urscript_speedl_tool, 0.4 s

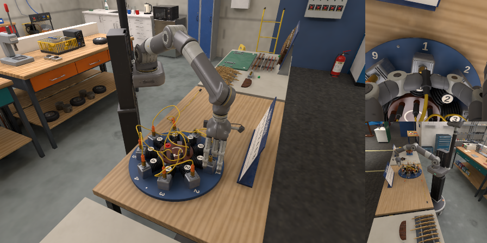R 149 651 733, 1 100 -1, -32 0 -95, 8, tips 0 -17 157, 30 104 173, 0 14 160, -30 95 176. Base. Camera 1644, 0 56 83, 100 0 0

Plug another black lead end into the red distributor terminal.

speedl(in_tool([-0.031, 0.002, -0.207, 0.01, -0.04, 0.20]), a=5)
rq_move(255)
set_thumb([0.000, 0.000, 0.000])
set_index([0.000, 0.000, 0.000])
set_middle([0.000, 0.000, 0.000])
set_ring([0.000, 0.000, 0.000])
set_base([0.000, 0.000, 0.000])
